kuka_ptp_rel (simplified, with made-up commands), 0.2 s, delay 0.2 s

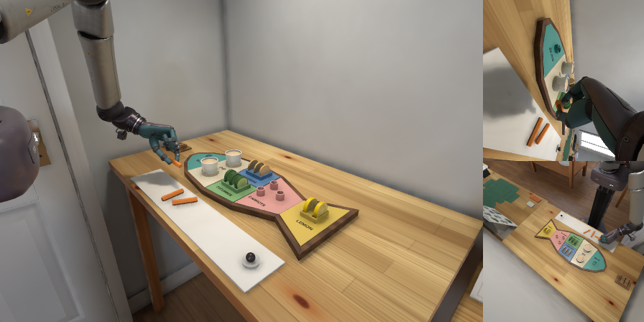R joints -37 70 20 88 93 -74 -85, 475 235 88, 2 -72 -70, 100 3 0, 4, tips 15 32 124, 16 58 125, 7 45 65, -10 42 57, -22 41 52. Torso joints 872. Base. Camera 165 -492 413, 57 71 -40, 77 -64 -2

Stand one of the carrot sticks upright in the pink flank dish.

PTP_REL {A1 9.48, A2 -4.49, A3 -1.21, A4 5.51, A5 -10.60, A6 13.76, A7 6.46}
GRIP(0.0)
